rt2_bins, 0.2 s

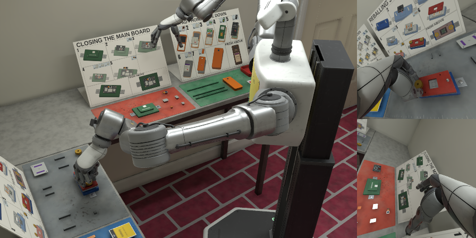R 483 -475 240, 0 0 -100, 100 0 0, 104, tips 9 -10 133, 25 112 135, 7 113 135, -11 113 131. L 681 234 50, 0 -2 -100, -58 -81 1, 14, tips 15 -29 134, 17 -72 135, 7 -47 72, -11 -45 63. Base. Camera 278 1295 1096, 7 -81 -58, -100 -9 1

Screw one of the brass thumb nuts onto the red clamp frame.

0 128 128 128 128 128 128 0 128 128 128 128 128 128 128 128 128 128 128 128 127 128 128 128 128 207 231 128 124 127 128 132 127 128 128 131 128 129 131 128 128 128
